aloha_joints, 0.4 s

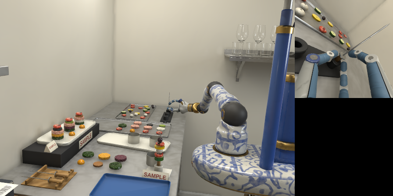R joints 78 74 -2 55 108 62 -58, 407 -689 57, 92 -37 -12, -32 -90 30, 29, tips 0 -25 146, 19 10 147, -18 10 146. Torso joints 504. Base. Camera 247 1217 498, 17 -97 -20, -98 -18 4
[1.362, 1.290, -0.038, 0.961, 1.881, 1.074, -1.021, 0.21, 0.000, -0.025, 0.146, 0.019, 0.010, 0.147, -0.018, 0.010, 0.146, 0.504, 0.000, 0.000, 0.000]

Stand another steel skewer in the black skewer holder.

[1.360, 1.042, -0.060, 1.372, 1.860, 1.088, -1.160, 0.23, 0.000, -0.025, 0.147, 0.021, 0.013, 0.146, -0.021, 0.012, 0.146, 0.504, 0.000, 0.000, 0.000]
